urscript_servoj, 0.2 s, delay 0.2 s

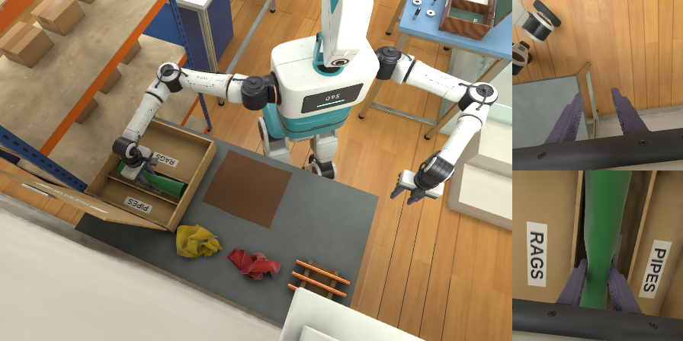R joints 94 125 -101 85 -91 81 -91, 113 -714 837, 3 -2 -100, 79 -61 3, 35. L joints 97 43 -96 98 -85 88 -163, 478 204 908, 0 0 -100, 61 79 0, 50. Torso joints 325. Base. Camera 691 -392 1983, -40 9 -91, 26 97 -2
servoj([1.6394, 2.1815, -1.7565, 1.4921, -1.5966, 1.4095, -1.5956]) # right
rq_move(185) # right
servoj([1.6869, 0.7477, -1.6750, 1.7116, -1.4894, 1.5344, -2.8412]) # left
rq_move(154) # left
set_torso([0.325])
set_base([0.000, 0.000, 0.0000])

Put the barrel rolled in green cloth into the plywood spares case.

servoj([1.6297, 2.1522, -1.7601, 1.4652, -1.5934, 1.4267, -1.5935]) # right
rq_move(205) # right
